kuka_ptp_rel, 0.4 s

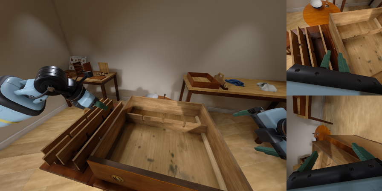R joints 91 63 -46 131 -121 92 120, 509 -299 1070, 67 -1 -74, -67 -45 -60, 110. L joints 98 68 -51 121 -98 77 21, 516 285 1081, 53 -30 -79, -49 -87 0, 24. Torso joints 417. Base. Head 13 30. Camera 197 20 1350, 85 19 -50, 22 -98 0

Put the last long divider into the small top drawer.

L: PTP_REL {A1 -2.70, A2 10.98, A3 2.04, A4 4.14, A5 -3.00, A6 -0.25, A7 10.06}
